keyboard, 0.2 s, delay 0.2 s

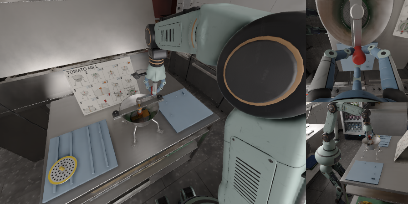R 7 377 445, -4 100 2, 4 -2 100, 19, tips 0 -14 144, 17 11 145, -14 9 145. Base. Camera 632, 0 71 70, 100 0 0

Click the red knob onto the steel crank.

> r3 thumb 0 -3 4 index 5 3 9 middle -5 4 9
